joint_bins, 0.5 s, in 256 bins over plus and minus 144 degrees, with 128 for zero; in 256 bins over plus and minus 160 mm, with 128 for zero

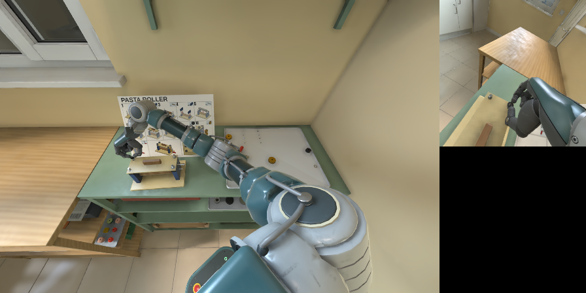R joints 53 15 -35 71 65 -81 -21, 622 8 115, -20 12 -97, 57 82 -1, 3, tips 18 33 107, 19 58 109, 7 44 64, -10 43 58, -22 41 52. Torso joints 722. Base. Head -39 50. Camera 114 -51 619, 50 -40 -77, -63 -78 0

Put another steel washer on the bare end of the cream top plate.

128 128 128 128 128 128 128 27 128 124 129 127 135 129 128 128 132 128 126 131 129 127 131 128 128 128 128 128 128
